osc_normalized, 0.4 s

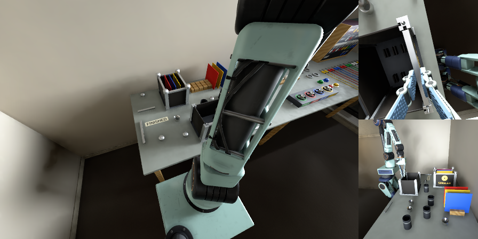R 292 -256 180, 0 -1 -100, -100 0 0, 13. Base. Head -20 52. Camera -9 109 698, 58 -21 -79, -34 -94 0

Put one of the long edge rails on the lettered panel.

[0.000, 0.000, 0.000, 0.011, -0.004, 0.002, 0.65, 0.000, 0.000, 0.000, 0.000, 0.000]
